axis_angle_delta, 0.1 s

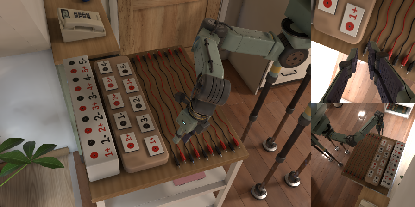R 771 247 133, 19 -16 -97, -92 -36 -13, 18. Base. Camera 1041 749 920, -23 -62 -75, -95 30 4

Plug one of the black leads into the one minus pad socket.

position: -0.1 1.1 -0.9; rotation: 0.53 0.46 -0.71 13.4
